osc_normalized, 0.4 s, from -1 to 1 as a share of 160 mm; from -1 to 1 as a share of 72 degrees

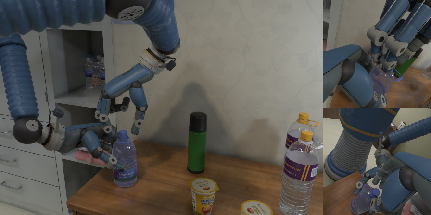R 652 -220 206, 0 0 -100, -71 70 0, 46, tips 26 39 198, 42 111 200, 11 111 200, -18 65 106. L 650 -216 95, 37 -73 -57, -89 -46 0, 71, tips 27 -26 198, 37 -122 200, 7 -123 199, -22 -115 193. Camera 74 -879 583, 72 61 -33, 65 -76 1

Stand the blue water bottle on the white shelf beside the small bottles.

[0.045, -0.119, 0.328, 0.000, 0.000, 0.000, 0.40, 0.000, 0.000, 0.000, 0.000, 0.000, 0.000, 0.000, 0.000, 0.000, 0.000, 0.000, 0.000, 0.017, 0.054, 0.093, 0.000, 0.001, 0.003, 0.27, 0.000, 0.000, 0.000, 0.000, 0.000, 0.000, 0.000, 0.000, 0.000, 0.000, 0.000, 0.000]
